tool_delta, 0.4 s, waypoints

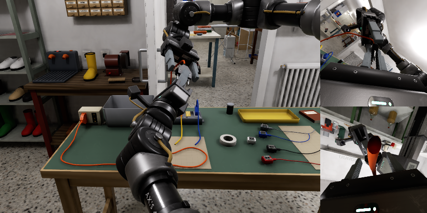R 61 170 597, 4 35 -94, 85 49 22, 70. L 57 179 583, 41 -38 83, 52 -65 -56, 14. Camera 1358, -1 42 91, 100 2 0

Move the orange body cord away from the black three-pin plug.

R499500501500499500500 L500501500499500500486
